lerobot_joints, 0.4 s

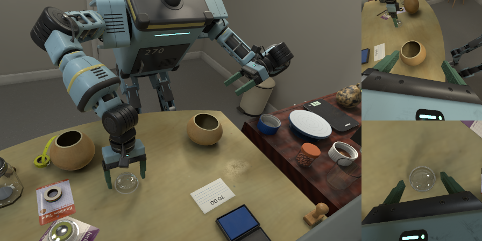R joints -34 139 40 81 -72 51 32, 632 -370 29, 20 -2 -98, -5 -100 1, 92. L joints 88 30 -31 99 101 -91 118, 513 91 193, -12 -80 -59, -89 35 -29, 110. Torso joints 316. Camera 1047 -499 642, -62 44 -64, 48 87 13
{"right_j1.pos": -34.0, "right_j2.pos": 138.5, "right_j3.pos": 40.0, "right_j4.pos": 80.7, "right_j5.pos": -72.0, "right_j6.pos": 51.1, "right_j7.pos": 31.8, "right_grip.pos": 84, "left_j1.pos": 87.5, "left_j2.pos": 30.1, "left_j3.pos": -31.2, "left_j4.pos": 99.4, "left_j5.pos": 101.1, "left_j6.pos": -91.2, "left_j7.pos": 117.8, "left_grip.pos": 100, "t1.pos": 315.8}

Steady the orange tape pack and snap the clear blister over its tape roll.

{"right_j1.pos": -35.3, "right_j2.pos": 138.9, "right_j3.pos": 40.2, "right_j4.pos": 80.0, "right_j5.pos": -72.2, "right_j6.pos": 50.1, "right_j7.pos": 31.9, "right_grip.pos": 84, "left_j1.pos": 87.5, "left_j2.pos": 30.1, "left_j3.pos": -31.2, "left_j4.pos": 99.4, "left_j5.pos": 101.1, "left_j6.pos": -91.2, "left_j7.pos": 117.8, "left_grip.pos": 100, "t1.pos": 316.1}
